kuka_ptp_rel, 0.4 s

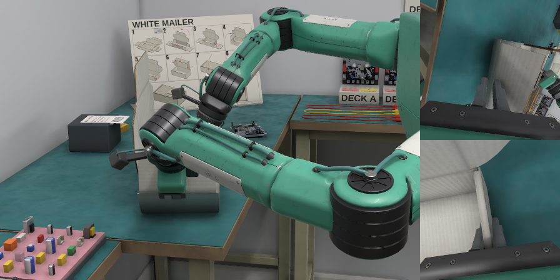R joints 96 44 -107 112 61 -69 78, 621 -190 22, 46 -1 -89, -2 -100 1, 9. L joints 71 46 -69 94 110 -68 39, 625 135 78, -1 -69 -72, -2 -72 69, 12. Torso joints 489. Base. Camera 549 1373 524, 1 -96 -27, -100 0 -2

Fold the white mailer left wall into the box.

R: GRIP(4.4)
L: PTP_REL {A1 2.60, A2 -4.82, A3 -2.29, A4 0.42, A5 -3.09, A6 1.37, A7 6.02}
L: GRIP(51.6)
